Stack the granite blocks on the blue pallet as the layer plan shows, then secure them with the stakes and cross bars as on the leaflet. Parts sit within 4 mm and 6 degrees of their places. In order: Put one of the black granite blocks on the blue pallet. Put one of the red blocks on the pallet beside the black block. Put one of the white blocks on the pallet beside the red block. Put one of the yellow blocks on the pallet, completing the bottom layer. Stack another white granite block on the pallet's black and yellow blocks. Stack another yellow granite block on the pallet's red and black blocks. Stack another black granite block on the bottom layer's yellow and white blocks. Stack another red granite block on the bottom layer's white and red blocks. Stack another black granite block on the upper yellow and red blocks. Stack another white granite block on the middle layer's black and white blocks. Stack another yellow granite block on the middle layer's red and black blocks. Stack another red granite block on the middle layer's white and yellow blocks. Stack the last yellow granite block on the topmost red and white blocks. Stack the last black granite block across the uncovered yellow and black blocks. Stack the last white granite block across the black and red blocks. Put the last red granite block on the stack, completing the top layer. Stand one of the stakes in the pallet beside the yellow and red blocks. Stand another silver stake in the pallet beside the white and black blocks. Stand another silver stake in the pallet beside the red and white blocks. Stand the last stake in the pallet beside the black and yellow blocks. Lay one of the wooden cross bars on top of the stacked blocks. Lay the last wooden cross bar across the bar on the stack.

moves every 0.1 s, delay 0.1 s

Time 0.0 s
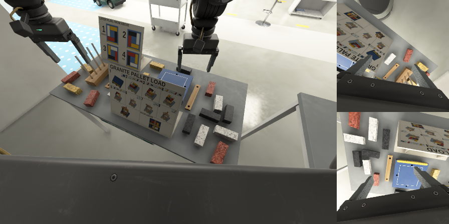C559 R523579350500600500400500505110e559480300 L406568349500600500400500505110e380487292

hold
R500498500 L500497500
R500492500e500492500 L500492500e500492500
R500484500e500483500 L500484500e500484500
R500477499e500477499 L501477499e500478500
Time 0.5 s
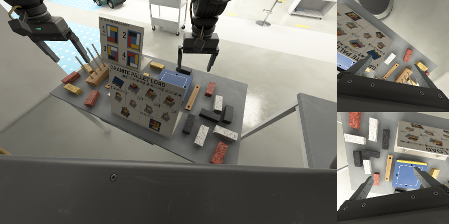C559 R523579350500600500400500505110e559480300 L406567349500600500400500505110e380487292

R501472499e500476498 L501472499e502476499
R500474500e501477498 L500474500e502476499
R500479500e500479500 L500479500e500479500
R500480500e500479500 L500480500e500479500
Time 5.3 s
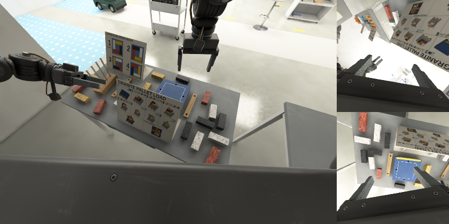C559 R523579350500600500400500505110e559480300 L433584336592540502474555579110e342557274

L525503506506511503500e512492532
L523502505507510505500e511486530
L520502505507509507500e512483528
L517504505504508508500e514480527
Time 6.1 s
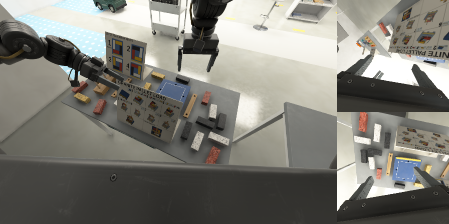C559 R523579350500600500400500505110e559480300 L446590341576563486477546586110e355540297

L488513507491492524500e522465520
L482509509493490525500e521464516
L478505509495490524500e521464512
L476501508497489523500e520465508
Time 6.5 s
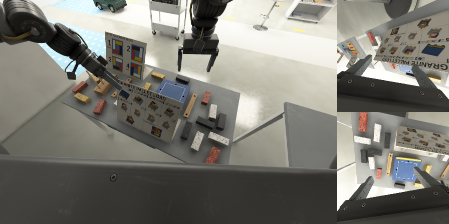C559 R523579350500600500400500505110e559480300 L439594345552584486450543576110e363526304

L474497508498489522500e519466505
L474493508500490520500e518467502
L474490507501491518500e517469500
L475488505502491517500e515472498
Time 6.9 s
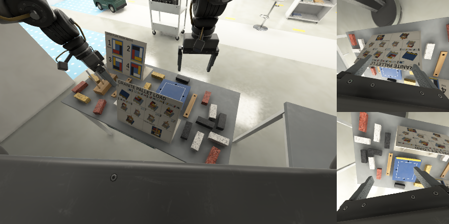C559 R523579350500600500400500505110e559480300 L428591348527596492429525566110e371512305

L477488504502491515500e513475497
L478488504502492513500e512478497
L480488503502493511500e511481496
L484489502502495509500e509484496
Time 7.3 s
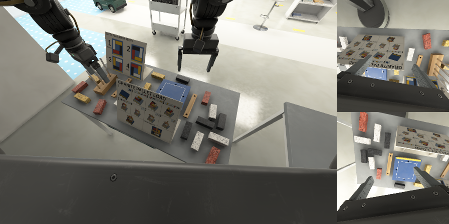C559 R523579350500600500400500505110e559480300 L419586350509600497418509557110e375503303

L487491502502496507500e507488497
L490493502502496506500e506491498
L494496501501497504500e505494499
R500500500 L497497500
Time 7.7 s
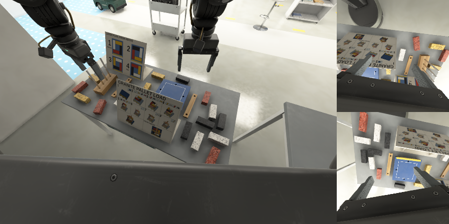C559 R523579350500600500400500505110e559480300 L414583351500600500415500553110e378498302

hold
hold
B500500501
B500500509
B500500522
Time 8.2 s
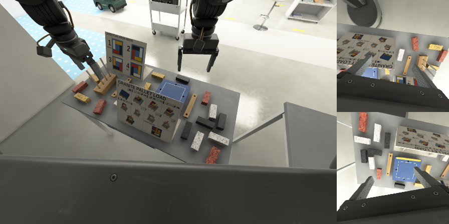C559 R523579350500600500400500505110e559480301 L414583351500600500415500553110e377498301

L499500499 B500500530
B500500526
hold
B500500503
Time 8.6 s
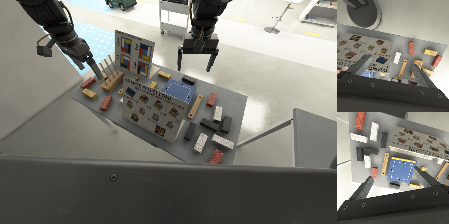C559 R524579350500600500400500505110e560480300 L414583351500600500415500553110e378498302

B500500501
L504499501 B500500503
B500500505
B500500507
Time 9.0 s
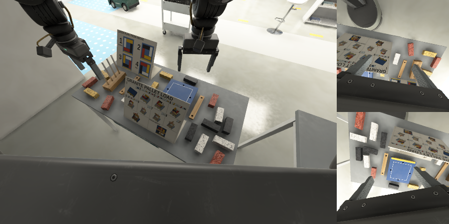C559 R523579350500600500400500505110e558480300 L414583351500600500415500553110e377498302

B500500509
B500500511
B500500512
B500500512
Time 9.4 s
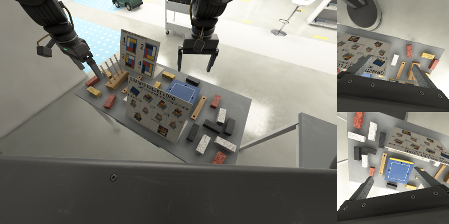C559 R524579350500600500400500505110e559480301 L414583351500600500415500553110e378498301

B500500513
B500500514
B500500516
B500500516
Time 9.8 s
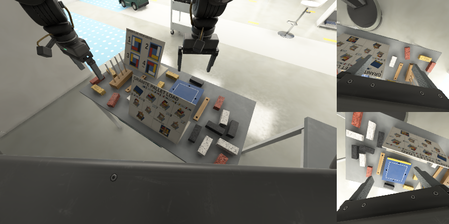C559 R523579350500600500400500505110e559480301 L414583351500600500415500553110e377498301

B500500517
B500500517
B500500518
B500500517
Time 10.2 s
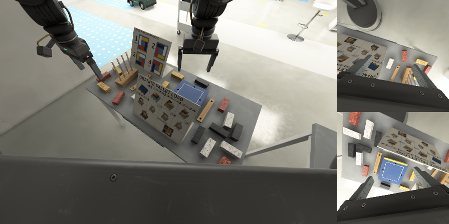C559 R523579350500600500400500505110e559480301 L414583351500600500415500553110e377498301

B500500518
B500500518
B500500518
B500500517
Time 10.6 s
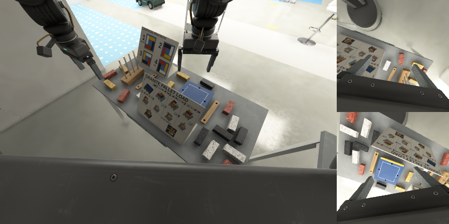C559 R523579350500600500400500505110e559480301 L414583351500600500415500553110e377498301

B500500517
B500500516
B500500516
B500500515
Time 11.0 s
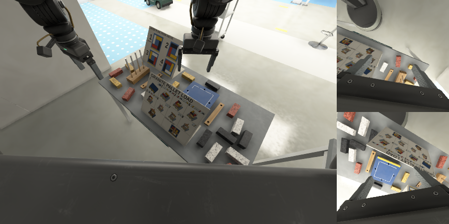C559 R523579350500600500400500505110e559480301 L414583351500600500415500553110e377498301

B500500514
B500500513
B500500512
B500500510
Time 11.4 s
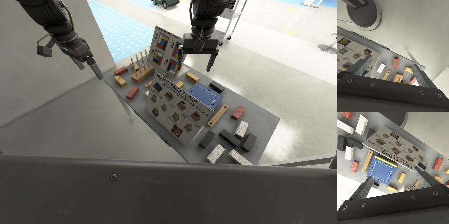C559 R523579350500600500400500505110e559480301 L414583351500600500415500553110e377498301

B500500509
B500500508
B500500506
B500500504
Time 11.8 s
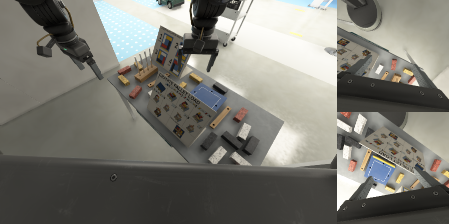C559 R523579350500600500400500505110e559480300 L414583351500600500415500553110e378498302

B500500503
hold
hold
hold
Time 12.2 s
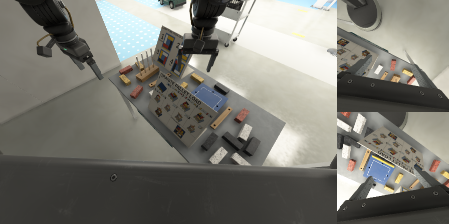C559 R523579350500600500400500505110e559480300 L414583351500600500415500553110e378498302

hold
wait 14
B495500500
B482500500
B466500501
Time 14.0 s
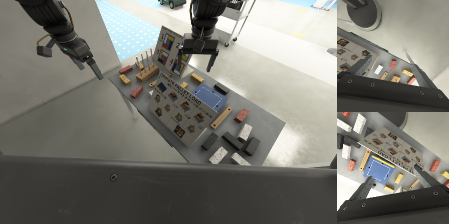C559 R523579349500600500400500505110e559480297 L414583350500600500415500553110e378498299

B455500501
B452500501
B458500501
B470500500
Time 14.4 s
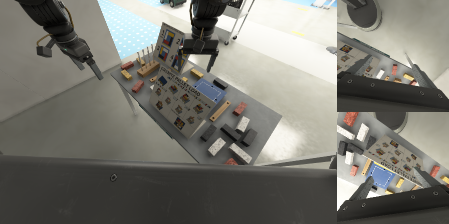C559 R523579350500600500400500505110e559480300 L414583351500600500415500553110e378498301

hold
hold
hold
hold
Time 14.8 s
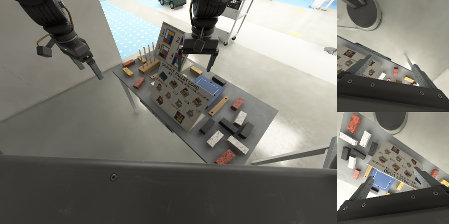C559 R523579350500600500400500505110e559480300 L414583351500600500415500553110e378498301

hold
hold
hold
hold
